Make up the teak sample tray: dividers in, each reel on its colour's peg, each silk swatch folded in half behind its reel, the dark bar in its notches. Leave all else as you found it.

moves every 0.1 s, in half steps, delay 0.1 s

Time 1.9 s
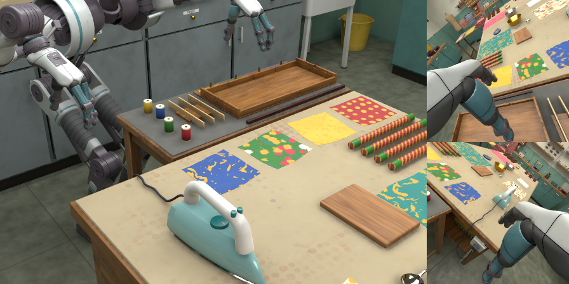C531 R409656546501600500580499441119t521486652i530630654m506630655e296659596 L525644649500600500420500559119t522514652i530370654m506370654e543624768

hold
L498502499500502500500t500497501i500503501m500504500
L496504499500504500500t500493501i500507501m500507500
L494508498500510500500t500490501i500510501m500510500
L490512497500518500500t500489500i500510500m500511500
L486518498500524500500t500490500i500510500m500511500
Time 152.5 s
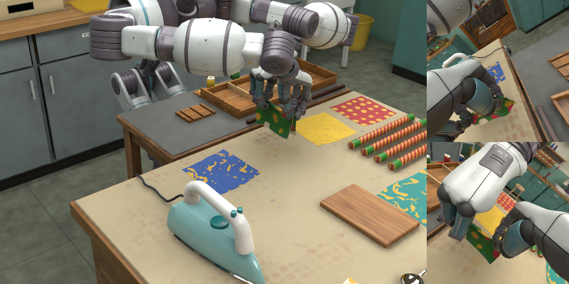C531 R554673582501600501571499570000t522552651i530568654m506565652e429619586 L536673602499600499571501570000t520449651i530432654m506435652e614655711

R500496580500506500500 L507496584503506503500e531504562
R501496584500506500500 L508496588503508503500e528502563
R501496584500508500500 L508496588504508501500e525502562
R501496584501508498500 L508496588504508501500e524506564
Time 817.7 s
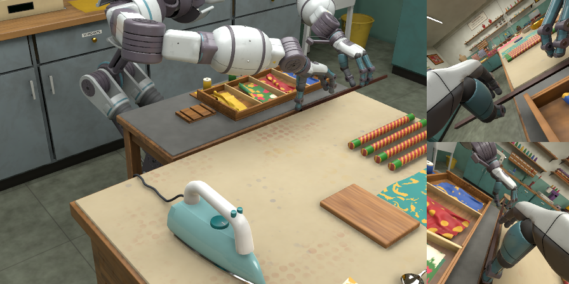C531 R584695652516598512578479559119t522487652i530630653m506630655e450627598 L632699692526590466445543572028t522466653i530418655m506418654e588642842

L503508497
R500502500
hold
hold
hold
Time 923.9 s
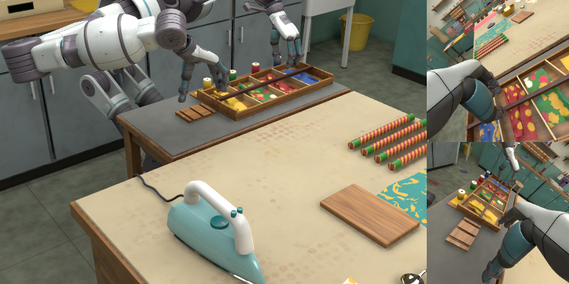C531 R490670610501600501579499561119t522487652i530630653m506630655e364644605 L562676689502600497436504576041t521472653i530411655m506411655e587609820

R472472495 L530460530504502501500t500511500i500489500m500489500e498516541
R468470496 L537456537503502503500t500511500i500489500m500489500e489500549
R465470497 L542456540t500512500i500489500m500489500e486498558
R462472501499500502500 L542460547501500503500t500512500i500489500m500489500e490516560
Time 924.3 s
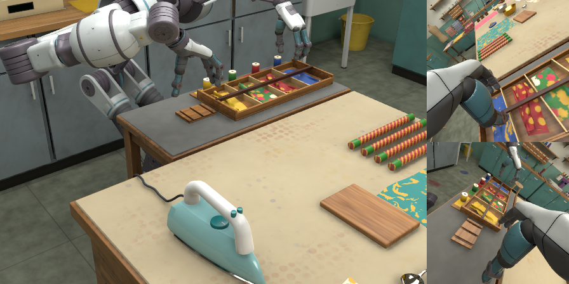C531 R484664609501600501579499561119t522486652i530630653m506630655e361646607 L569668696501600499436501577068t521486653i530397655m506397655e585611830

R459476504 L548466555t501512500i500489500m500489500e493538563
R458478506 L554470561502502501500t501511500i500489500m500489500
R458480506 L556476568t500511500i500489500m500489500
R458480508 L554474569t500511500i500490500m500489500
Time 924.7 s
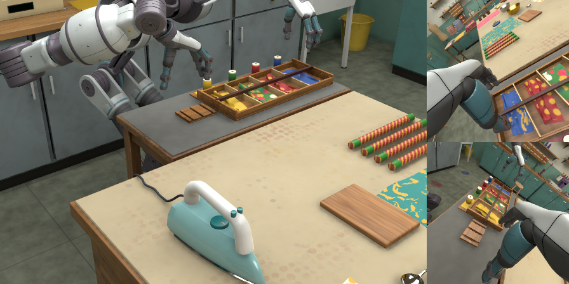C531 R475659610501600500580499561119t522486652i530630653m506630655e356650610 L579661708500600500437500578097t522501653i530383655m506383655e583617844

R455482509 L556478570t500510499i500491500m500490500
R456482507e476514516 L558478570500502500500t500507499i500493499m500492500e470516568
R458482508 L558478569t500504499e469512566
R458482508 L558476570
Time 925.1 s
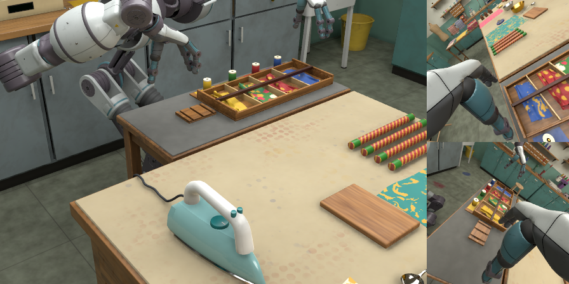C531 R466655611501600500580499561119t522486652i530630653m506630655e352654613 L590656722500600499438501578119t521513652i530371654m506371655e577621859

R458482508 L558476570502500501500
R458482508 L556478570502502501500
R460484506 L552480562
R467486506 L544484554e484524531
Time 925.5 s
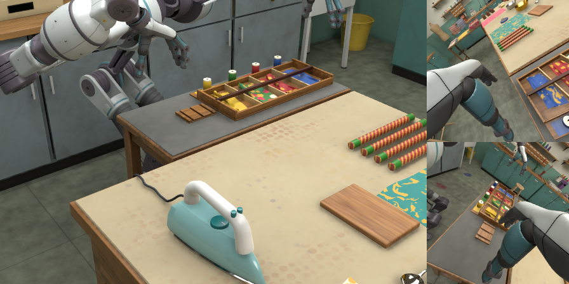C531 R457651613501600500580499561119t522486652i530630653m506630655e348658616 L602651737500600500439500579119t521514652i530370654m505370655e572626869

R478490504 L532486537e492522518
R487494502 L520492523e495510509
R494498500 L510496509
hold
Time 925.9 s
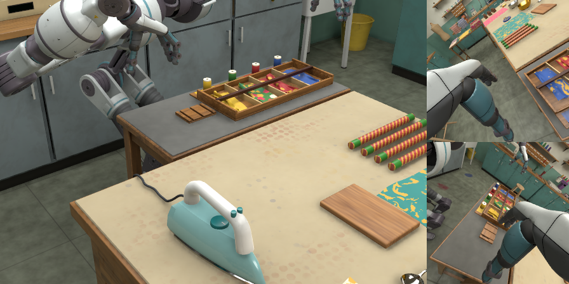C531 R453650614501600500579499561119t522486652i530630653m506630655e347659617 L608649744500600500439500579119t521514652i530370654m505370655e570629872

hold
hold
hold
hold
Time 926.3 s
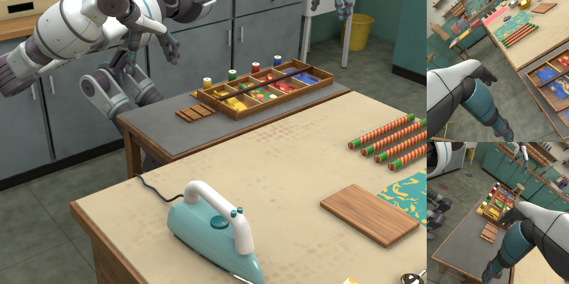C531 R453650614501600501579499561119t522486652i530630653m506630655e347659617 L608649744500600500439500579119t521514652i530370654m505370655e570629872

hold
hold
hold
hold
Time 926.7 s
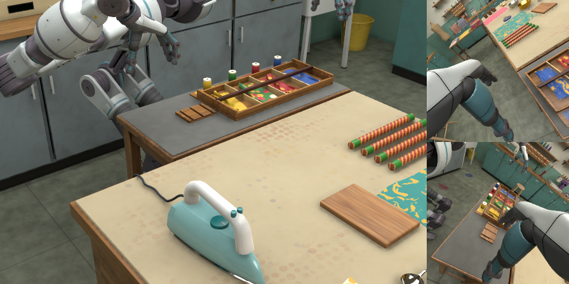C531 R453650614501600501579499561119t522486652i530630653m506630655e347659617 L608649744500600500439500579119t521514652i530370654m505370655e570629872

hold
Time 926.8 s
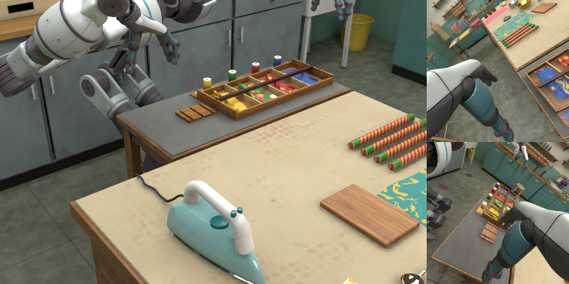C531 R453650614501600501579499561119t522486652i530630653m506630655e347659617 L608649744500600500439500579119t521514652i530370654m505370655e570629872

hold
hold
hold
hold
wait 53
done
